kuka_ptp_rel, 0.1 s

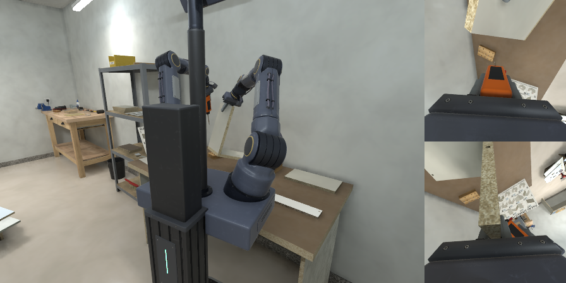R joints -38 49 -3 63 18 46 -24, 551 210 422, 21 66 -72, -77 57 30, 17. L joints -2 20 -8 72 -22 64 74, 575 355 445, 37 11 -92, -91 24 -34, 42. Torso joints 583. Base. Camera -604 -402 597, 82 50 -27, 52 -86 -1

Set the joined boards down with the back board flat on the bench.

R: PTP_REL {A1 -0.27, A2 1.06, A3 0.22, A4 1.95, A5 -0.14, A6 -3.14, A7 -0.61}
R: GRIP(0.0)
L: GRIP(31.8)
